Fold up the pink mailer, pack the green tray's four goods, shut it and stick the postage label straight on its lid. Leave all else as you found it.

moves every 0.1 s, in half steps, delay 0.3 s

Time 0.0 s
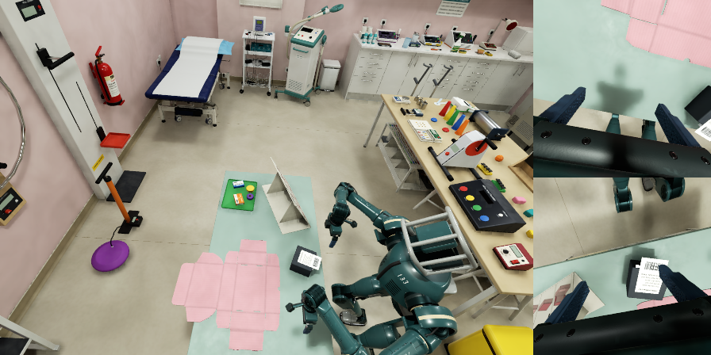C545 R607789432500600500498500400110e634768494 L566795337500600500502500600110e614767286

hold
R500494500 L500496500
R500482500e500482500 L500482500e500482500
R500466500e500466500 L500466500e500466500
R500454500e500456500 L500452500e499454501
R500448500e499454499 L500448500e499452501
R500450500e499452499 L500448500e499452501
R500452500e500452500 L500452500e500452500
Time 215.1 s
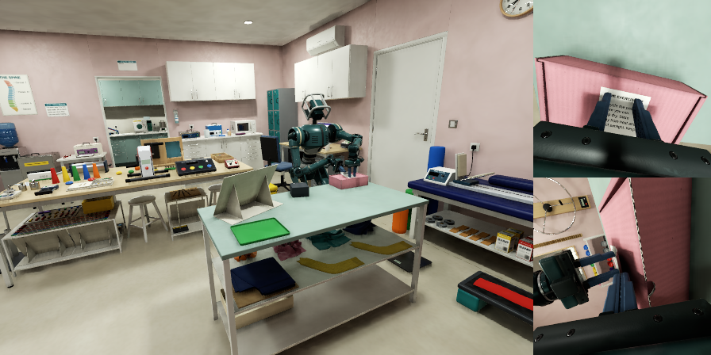C514 R650619750532534412488594532000e562626800 L658623730500600500406500466034e687562798

R487502535
R485506542500500500497
R485514542
R487526535500500500492
R493536519
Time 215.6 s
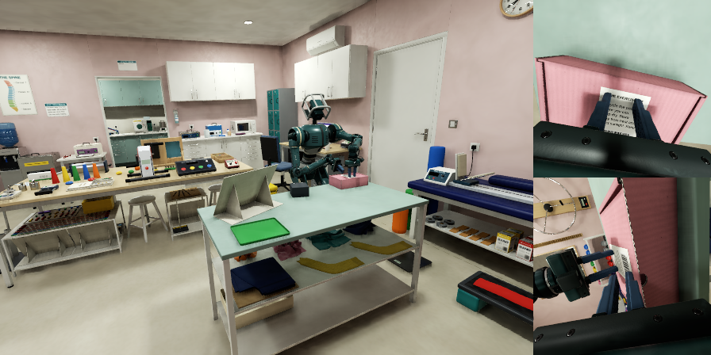C514 R648618756532534412488594532008e560627802 L658623730500600500406500466034e687562798

R497540505 L501512502
R501532498 L496512509
R503520495 L493512519
L489512532
R499502498 L485514542
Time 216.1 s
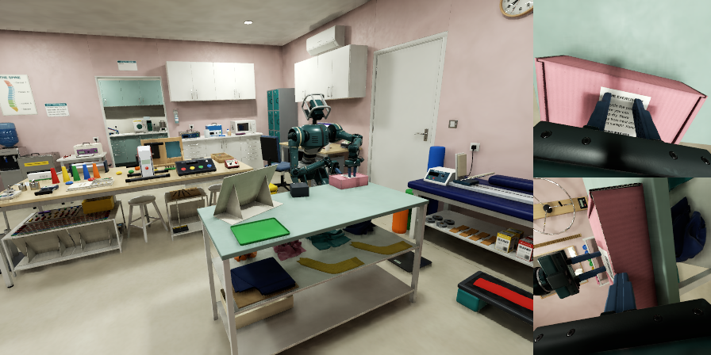C514 R646626762532534411488594532000e556628807 L658623730500600499406500466034e687562798

L483514549502500501500e534502515
L480514554e531498514
L480514554e530502516
L480514554
L480514554
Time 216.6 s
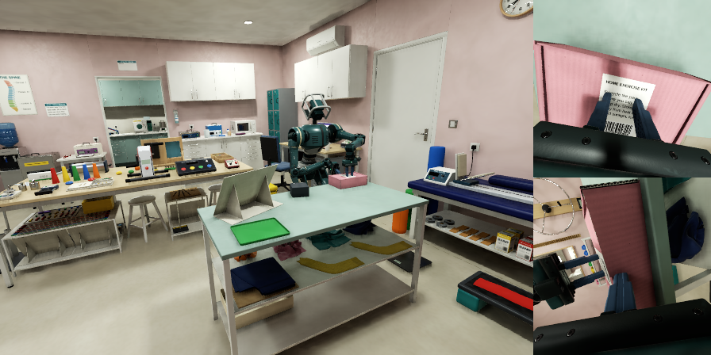C514 R646627762532534412488594532000e555628808 L655623738501600498406500466034e694561801

R501500498 L482514551
L484512546
L486512539
L492512523
L496512514
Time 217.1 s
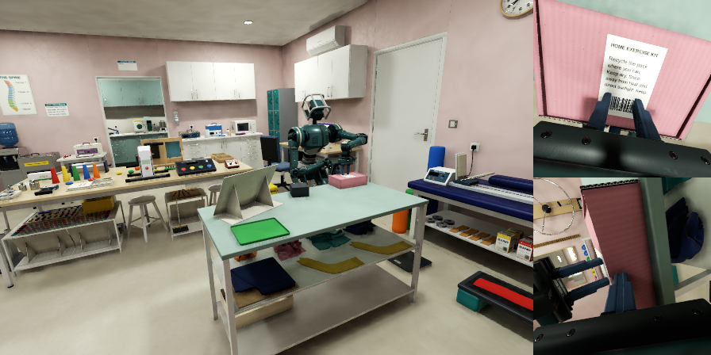C514 R646627762532534412488594532000e555629808 L650623750501600498406500466034e701561805

hold
hold
R496500507e496496487 L499492502
R486498517500500500514e486496487 L502472501502500501514
R464496511500500500510e465494494 L508448498
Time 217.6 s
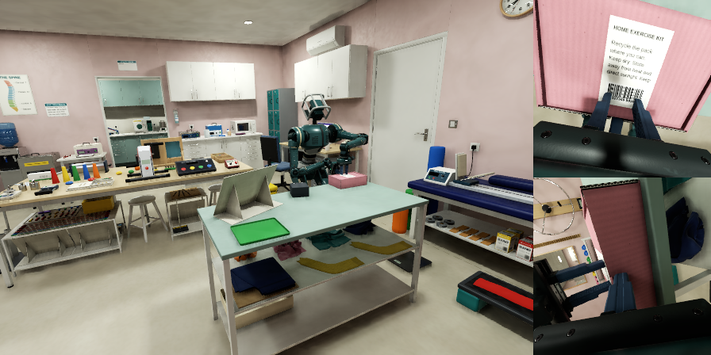C514 R646627762532534412488594532000e555629808 L649624753501600499406500466034e702562806

R439492499500498500523e438492493 L516440504501498502524
R421490479499492498500e404480478 L537438514
R411488468497486497525e377462465 L561440524502500499520
R408486464495482497500 L577442528
R406482463493482496519 L584446532500500500517
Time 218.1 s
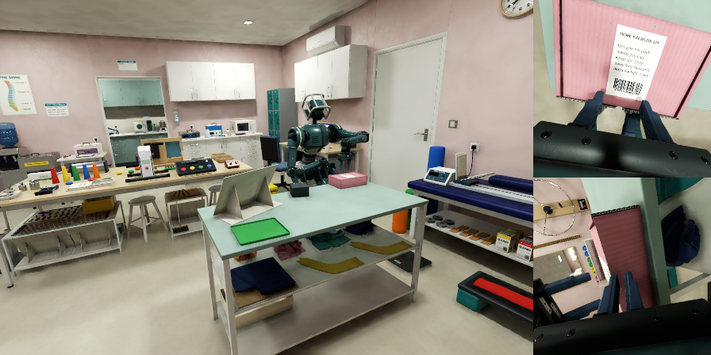C514 R636626763533534412488594531015e548628805 L651613754500600500406500466061e704557806

R409482460493482496500 L584450532
R412480457493482496519 L582452530502500499512
R427478457495484497500 L570458525
R441478455495484497523 L563464523500500500506e532476545
R452476451495486497500 L551472518500500500500e526482538
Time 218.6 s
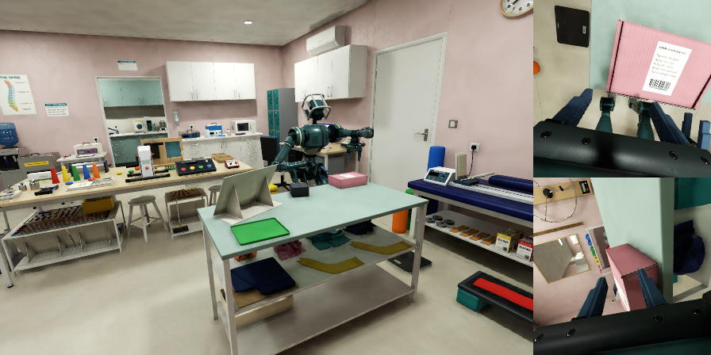C514 R612622753548528417487596525052e513610796 L672598762500600499406499466093e719550819

R458474448496488499522 L540476515
R460474447496488499500 L523488508
R463476450495488497516
R467478458497490497500 L500500500
R473484464498492499500
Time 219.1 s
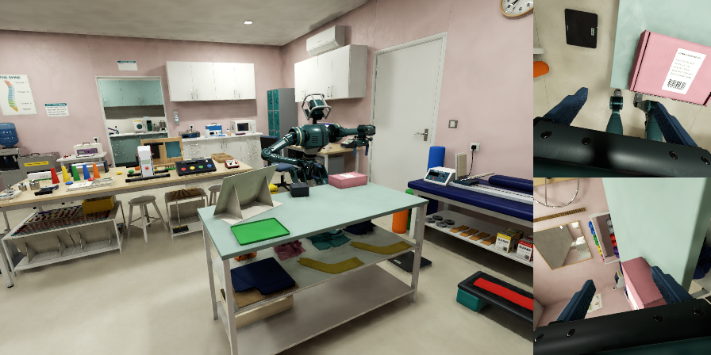C514 R597615740560524423486597519092e494582790 L686590767499600500406499466103e727546829

R486492479
R494496493
R500498500500500500500
hold
hold
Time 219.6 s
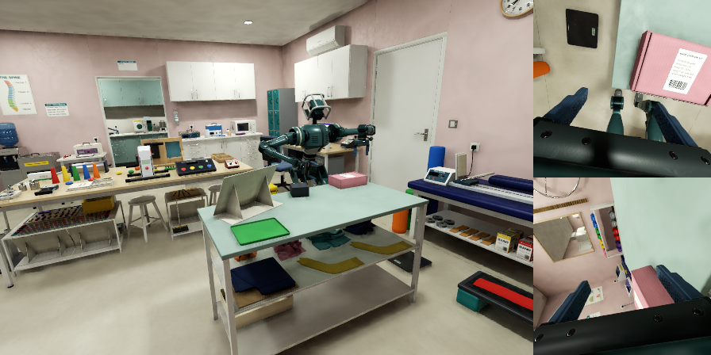C514 R590611731565521427486598516104e489566788 L686590767500600500406500466103e727546830

hold
hold
hold
hold
hold
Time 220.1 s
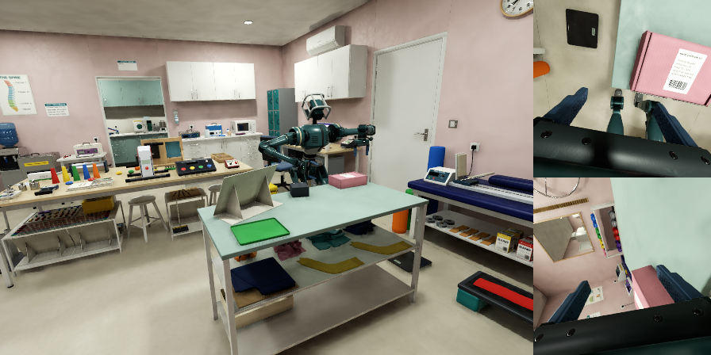C514 R590611732565521427486598516104e489566788 L686590767500600500406500466103e727546830

hold
hold
hold
hold
hold
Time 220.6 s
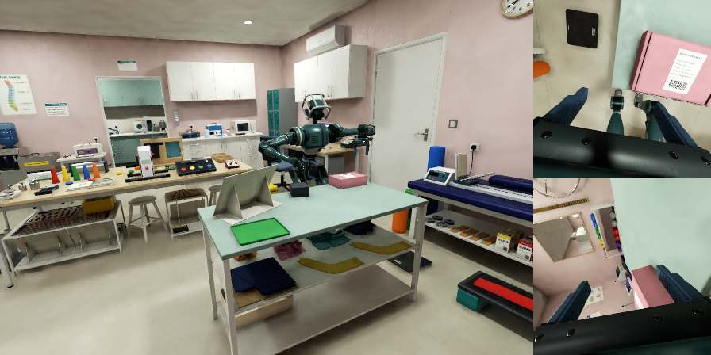C514 R590611732565521427486598516104e489566788 L686590767500600500406500466103e727546830

done
